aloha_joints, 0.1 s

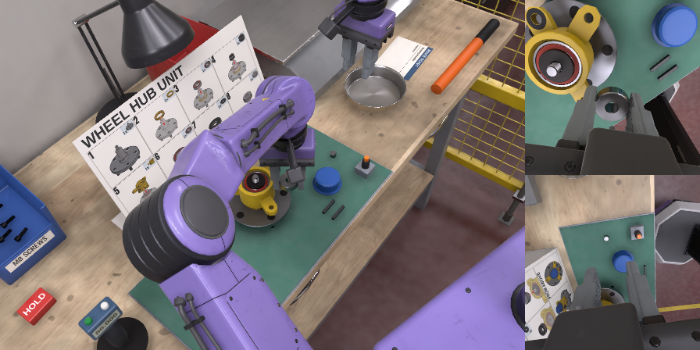R joints 138 30 46 83 -18 -100 138, 552 -206 258, 0 0 -100, -96 -29 0, 31. L joints 125 8 54 88 -29 -78 44, 495 4 132, 0 0 -100, -62 -78 0, 35. Torso joints 790. Base. Camera 40 319 888, 52 -30 -80, -57 -82 -7
[2.184, 0.145, 0.937, 1.543, -0.500, -1.363, 0.764, 0.37, 2.404, 0.532, 0.809, 1.444, -0.310, -1.753, 2.410, 0.33, 0.790, 0.000, 0.000, 0.000]

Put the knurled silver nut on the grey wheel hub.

[2.189, 0.149, 0.885, 1.432, -0.425, -1.412, 0.833, 0.00, 2.403, 0.532, 0.809, 1.443, -0.310, -1.753, 2.409, 0.33, 0.790, 0.000, 0.000, -0.001]
